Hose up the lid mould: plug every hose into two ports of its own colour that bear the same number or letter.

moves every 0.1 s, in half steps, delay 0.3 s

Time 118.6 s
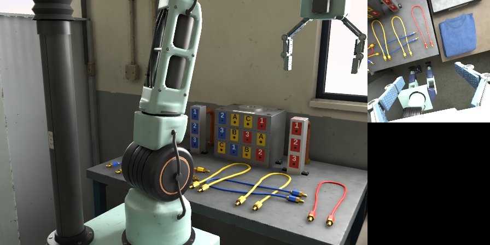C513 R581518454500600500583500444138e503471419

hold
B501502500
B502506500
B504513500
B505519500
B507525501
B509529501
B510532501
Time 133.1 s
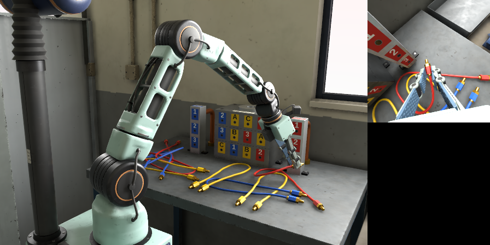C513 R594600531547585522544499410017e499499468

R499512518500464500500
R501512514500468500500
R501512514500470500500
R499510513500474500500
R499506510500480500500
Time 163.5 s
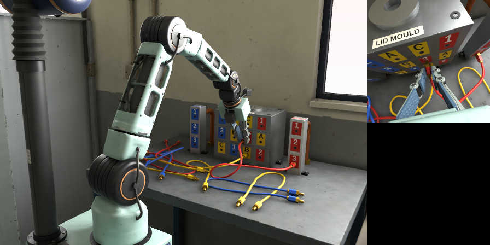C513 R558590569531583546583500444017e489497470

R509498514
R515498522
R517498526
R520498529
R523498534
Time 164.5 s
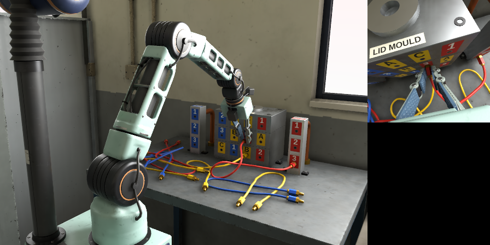C513 R560591572529586543583500444017e493500475

R497494497
R494494492
hold
hold
R499498499
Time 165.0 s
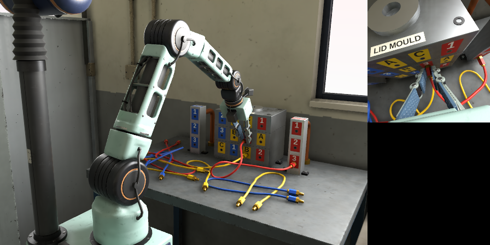C513 R560591572531584546583500444016e491498473

hold
hold
hold
R499498499
hold
hold
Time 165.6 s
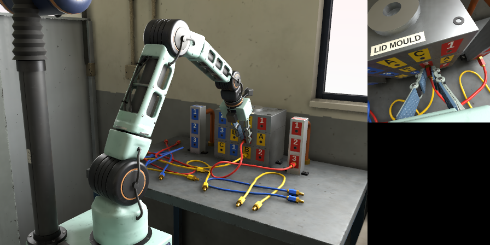C513 R560591572531583546583500444016e491498473

hold
R500500500
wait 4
R500500500500500500513
hold
hold
hold
R496490496500504500500
R490470488500512500500
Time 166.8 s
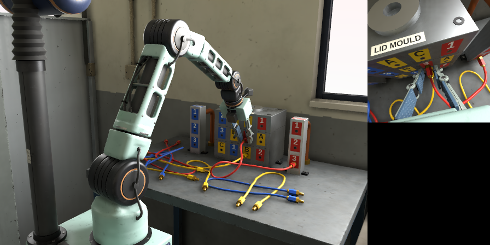C513 R560591572531583546583500444030e491498473

R481458482499520499500
R477460481497528500500
R472470483499532501504
R465478482499536501500
R458488478499538501500
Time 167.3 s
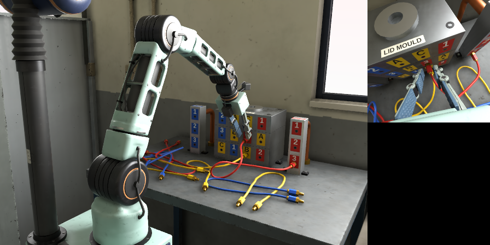C513 R557584569536583542576500435030e486496471

R452496478499538501500
R450502478499538501500
R445508477499538501500
R445514477499538501500
R445518477500538503500
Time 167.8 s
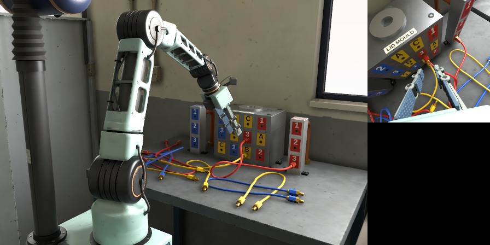C513 R546580564547584527550500414034e475494470

R445524480499538504500
R447528481497538503500
R448534485499538501500
R451538488500538503500
R459542492500536503500
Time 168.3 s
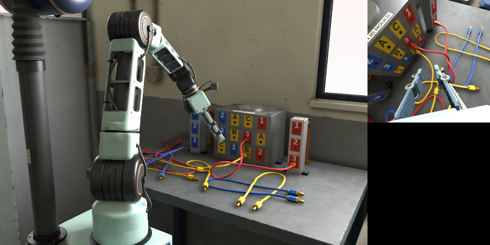C513 R531585558552585509517500401034e469494472

R466546496500534503500
R472548501500530503500
R479546505500524503500
R485538505500518503500
hold
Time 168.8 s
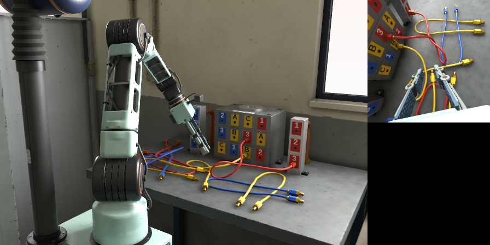C513 R519596555550586491483500401034e465498482

R499504501
hold
R500500500
R499508499500498500492
R493528499
